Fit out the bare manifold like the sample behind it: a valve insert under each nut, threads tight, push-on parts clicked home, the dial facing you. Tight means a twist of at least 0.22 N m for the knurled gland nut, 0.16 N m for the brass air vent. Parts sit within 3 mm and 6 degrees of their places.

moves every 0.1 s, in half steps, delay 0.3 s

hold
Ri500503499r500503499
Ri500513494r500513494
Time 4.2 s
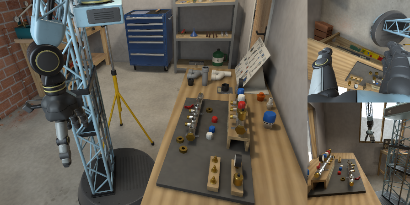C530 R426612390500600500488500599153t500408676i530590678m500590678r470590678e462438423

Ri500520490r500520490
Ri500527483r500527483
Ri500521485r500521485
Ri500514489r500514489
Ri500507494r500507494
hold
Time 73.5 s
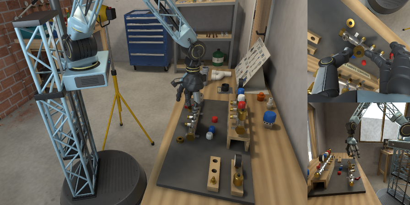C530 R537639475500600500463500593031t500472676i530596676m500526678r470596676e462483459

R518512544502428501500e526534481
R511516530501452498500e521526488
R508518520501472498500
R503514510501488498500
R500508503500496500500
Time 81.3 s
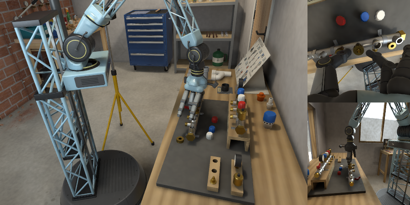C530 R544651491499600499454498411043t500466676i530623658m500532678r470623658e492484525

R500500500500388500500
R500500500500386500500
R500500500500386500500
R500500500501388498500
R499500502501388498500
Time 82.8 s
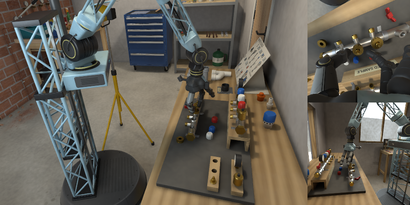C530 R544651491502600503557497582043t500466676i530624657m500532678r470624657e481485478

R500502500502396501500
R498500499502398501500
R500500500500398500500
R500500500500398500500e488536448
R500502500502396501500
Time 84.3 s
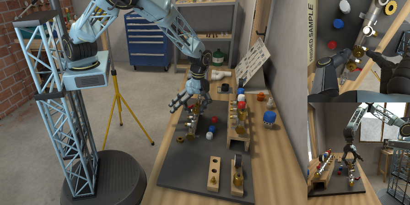C530 R544654491496600500400496495043t500466676i530624657m500532678r470624657e476506446

Rm500499500
R500502500t500503500m500496500
Rt500504500m500495500
Rt500504500m500495500
Rt500504500m500495500
Rt500504500m500495500
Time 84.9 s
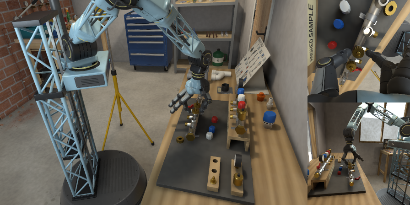C530 R544655491496600500400496495040t500467676i530624657m500530678r470624657e476506446

R499500502500502500500t500501500m500498499
R499500502500514500500t500505499i500498502m500491497r500497502e500500500
R500500500500530500500t500510497i500494505m500484494r500493506
R500500500500558500500t500513496i500493506m500480493r500492506
R500500500500580500500i500492506r500492506
R499500502500594500500t500513496i500492506m500480493r500492506
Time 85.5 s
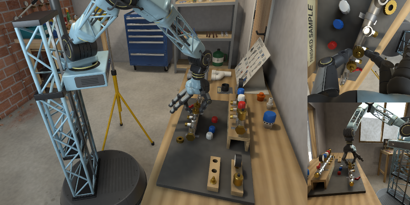C530 R544655491496600500400496498033t500470676i530624657m500526678r470623658e476506446

R500500503500600500500i500492506r500492505e506472533
R502498501500602500500i500492505r500492505
R500500500500604500500i500492505r500492505
R500500500500604500500i500492505r500492504
R502500501500604500500t500513496i500492505r500492504
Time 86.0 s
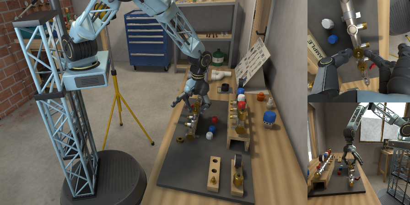C530 R544655491497600503422496562030t500471676i530613666m500524677r470611667e478500453

R502498501500602500500i500492504r500493504
R502498501500604500500
R502500501500606500500i500495502r500496503
R502500501500610500500
R500500500500612500500
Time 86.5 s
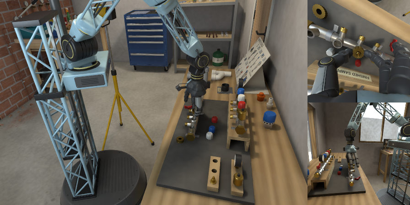C530 R544655491500600505493495600030t500471675i530602673m500524678r470600673e480492466

R500498500500614500500
R502500501500616500500
R500500500499618502500e520486573
R500498500499618502500
R500500500499618502500
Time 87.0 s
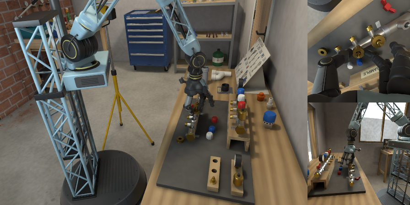C530 R544655491504600503584495554030t500471675i530596676m500524678r470596676e484486483

R500500500498618499500
R500500500498618499500
R500498500500618500500
R500500500499618502500
R499500502499618502500
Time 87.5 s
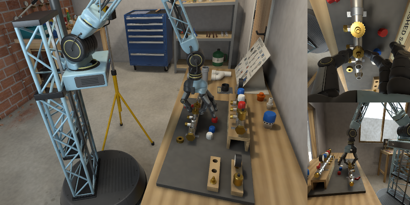C530 R544655491504600498589496454030t500471675i530596676m500524678r470596676e489483501

R499500502499618502500
R499500502500618500500
R499498502498618499500
R499500502497618500500e515518562
R499500502499616502500
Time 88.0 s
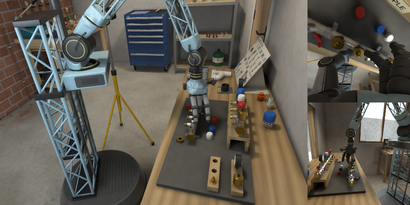C530 R544655491500600496514496401030t500471675i530596676m500525678r470596676e494485520

R499500502500614500500
R499500502500614500500
R499500504500612500500
R500500503500606500500
R500500503500598500500
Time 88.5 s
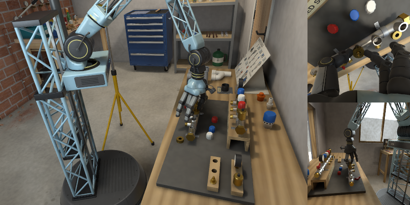C530 R544655491497600497421496438030t500471675i530596676m500525678r470596676e497490534

R500500503502580501500
R500500503502556501500
R500498503500530500500
R500498503500512500500
hold
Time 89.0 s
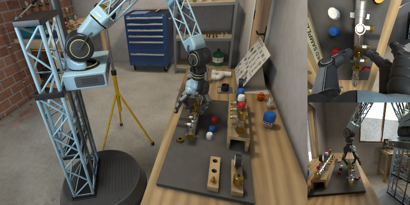C530 R544655491496600502406496533030t500471675i530596676m500525678r470596676e500496546

hold
Rt500509497m500486496r500499500
R500498503t500503499m500496499r500499500
Rt500499500m500501500r500501500
Rr500501500
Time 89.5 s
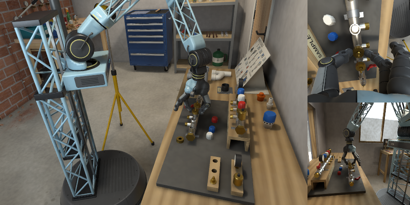C530 R544655491496600502411496546030t500471675i530596676m500525678r470596676e501497547

Rt500499500
R499498502t500499500m500500499
R498488499499490502500t500497500m500503500
R498480499499478502500t500496500m500504500
R500480500500454500500m500503500
R500488500500430500500t500499500i500514493m500503500r500514492
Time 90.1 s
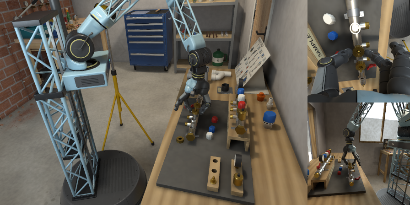C530 R544655491496600503411496546034t500469676i530596676m500527678r470596676e500496547

R500496497500406500500i500520489r500521487
R498498499500392500500i500519488r500520487
R498500499500388500500i500514490r500515489
R500500500500388500500i500510492r500510492
R500500500500386500500i500507494
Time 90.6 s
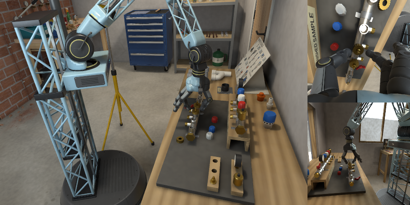C530 R544652491495600500400495500042t500466676i530607670m500531678r470607670e497492543

R500500500500386500500
R498498499503388500500i500504496r500502498
R500500500502388501500
R501498498500388500500
R500500500500386500500
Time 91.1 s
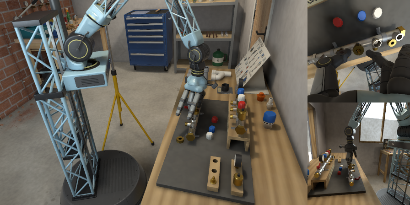C530 R544652491498600496447495415043t500466676i530621660m500531678r470623658e494486531

R500500500501386498500
R500500497503388500500e481490420
R498500499502388501500
R500500500500388500500
R500500500500388500500
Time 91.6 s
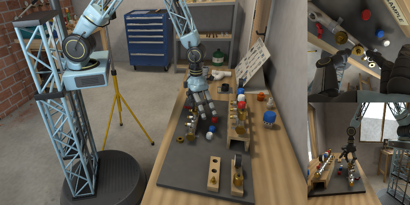C530 R544652491502600495544495410043t500466676i530621660m500531678r470625657e490482515

R500500500502388501500
R500500500502388501500
R500500500503388500500
R500500500503388500500e479514416
R498500499500388500500
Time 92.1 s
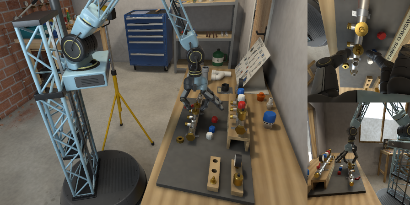C530 R544651491504600498598495479043t500466676i530621660m500531678r470625657e486481498

R498500499500386500500
R499500502502386501500
R498500499502390501500e483530420
R501500498500392500500
R500500500501392498500
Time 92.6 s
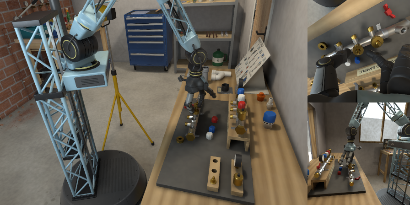C530 R544651491503600503570496571043t500466676i530621660m500531678r470625657e481485479

R500502500502392501500
R498502499502396501500
R500500500500398500500
R499500502500398500500
R500500500500396500500e491536454
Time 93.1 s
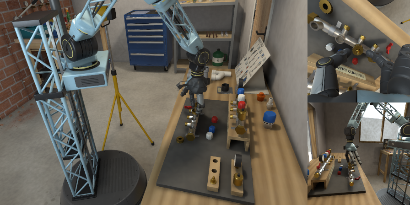C530 R544651491499600504470496595043t500466676i530621660m500531678r470625657e477492462

R500502500500400500500
R501504498500408500500
R500510500500424500500
R500520500500450500500
R500520500500476500500
